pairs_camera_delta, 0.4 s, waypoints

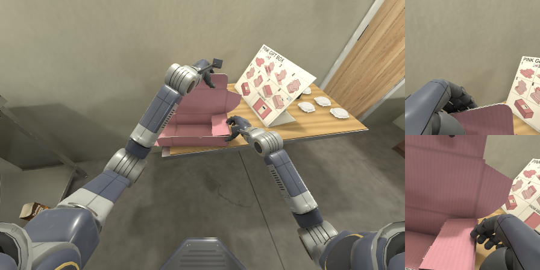R 117 -20 693, -45 29 84, 17 -90 40, 75, tips 15 3 125, 21 94 126, 4 91 125, -12 87 122, -28 89 109. L 40 -227 618, 50 17 85, 13 95 -27, 40, tips 15 -19 124, 21 -74 125, 4 -75 125, -12 -75 122, -27 -77 109. Base. Head 0 49. Camera 1365, 0 -66 -75

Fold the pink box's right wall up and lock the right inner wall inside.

R: position x=+0 y=+0 z=-2 rotation rx=+0.1 ry=+0.0 rz=-0.1 grip=-2 thumb thumb_x=+0 thumb_y=+1 thumb_z=+0 index index_x=+0 index_y=+0 index_z=+0 middle middle_x=+0 middle_y=-1 middle_z=+0 ring ring_x=+0 ring_y=+0 ring_z=+0 little little_x=+0 little_y=+0 little_z=+0 | L: position x=+0 y=+0 z=+0 thumb thumb_x=+0 thumb_y=+0 thumb_z=+0 index index_x=+0 index_y=+0 index_z=+0 middle middle_x=+1 middle_y=+0 middle_z=+0 ring ring_x=+0 ring_y=+0 ring_z=+0 little little_x=+0 little_y=+0 little_z=+0 | base forward=+0 left=+0 turn_left=+0.0
